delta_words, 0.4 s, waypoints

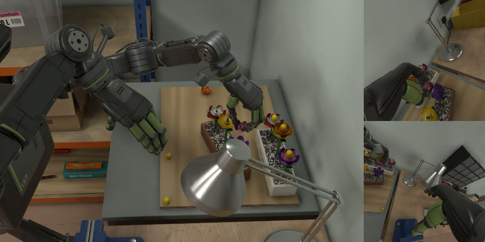R -94 603 576, 1 100 0, 93 0 -37, 96, tips 15 -12 123, 21 106 124, 4 106 125, -13 107 122, -28 104 102. L 161 765 768, -1 100 -2, -88 1 48, 24, tips 15 -27 124, 24 -66 126, 6 -65 124, -10 -41 59, -22 -40 54. Base. Camera 998, 0 70 71, 100 0 0

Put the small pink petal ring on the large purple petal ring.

R right 0 L down 10 tipaway 0 close 15t501497499i499502499m500501499r500500500l501500501 B500500500
